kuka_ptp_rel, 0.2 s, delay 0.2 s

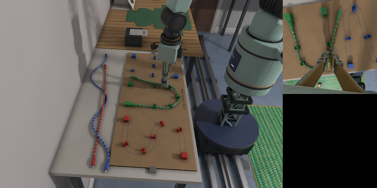R joints -26 43 127 5 11 37, 563 263 37, -2 1 -100, -27 -96 0, 6. Torso joints 162. Camera 677 1101 757, 0 -72 -70, -100 -4 4

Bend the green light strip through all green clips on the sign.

PTP_REL {A1 0.25, A2 0.08, A3 0.05, A4 0.08, A5 0.05, A6 3.45}
GRIP(0.0)
